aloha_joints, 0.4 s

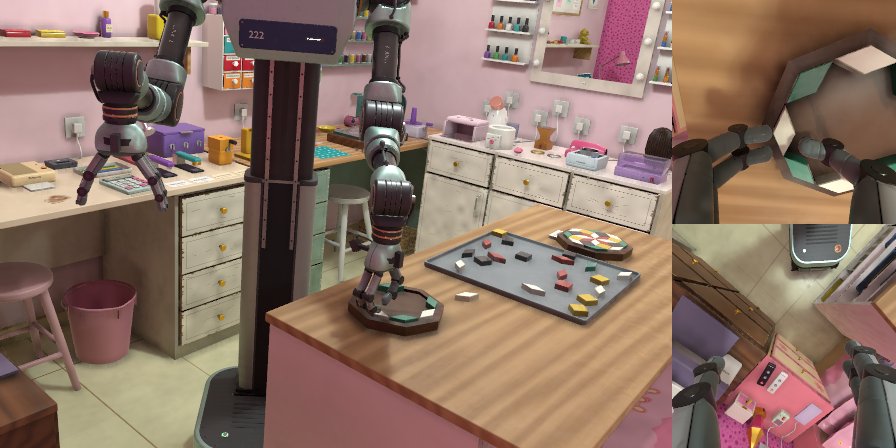R joints 29 7 85 7 -114 -91, 553 -283 241, 0 0 -100, 0 100 0, 126, tips 0 -75 146, 12 74 147, -12 74 147. L joints 25 -2 55 -2 -79 -43, 541 218 41, 0 0 -100, -72 69 0, 25, tips 0 23 130, 12 -19 131, -12 -19 131. Torso joints 931. Base. Camera 1719 21 629, -94 8 -33, 5 100 8
[0.433, -0.035, 0.958, -0.031, -1.385, -0.743, 0.20, 0.000, 0.023, 0.130, 0.012, -0.019, 0.131, -0.012, -0.019, 0.131, 0.501, 0.120, 1.490, 0.115, -1.990, -1.583, 1.00, 0.000, -0.075, 0.146, 0.012, 0.074, 0.147, -0.012, 0.074, 0.147, 0.931, 0.000, 0.000, 0.000]

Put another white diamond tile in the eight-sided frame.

[0.298, 0.111, 1.215, 0.109, -1.511, -0.802, 0.24, 0.000, 0.025, 0.130, 0.012, -0.023, 0.131, -0.012, -0.023, 0.130, 0.501, 0.120, 1.488, 0.115, -1.990, -1.583, 1.00, 0.000, -0.075, 0.146, 0.012, 0.074, 0.147, -0.012, 0.074, 0.147, 0.931, 0.000, 0.000, 0.000]
